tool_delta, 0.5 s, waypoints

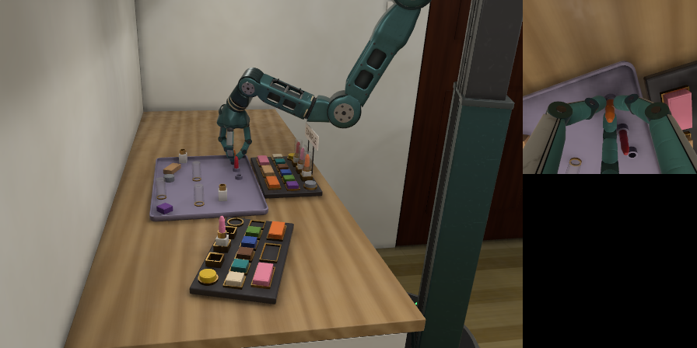R -76 478 1338, 0 100 0, 76 0 -65, 13, tips 0 -15 153, 13 7 153, -13 8 153. Base. Camera 510, 1 37 93, 100 -2 0

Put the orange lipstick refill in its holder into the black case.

R500500502500500500487t500514494i483489490m518490490 B500500500
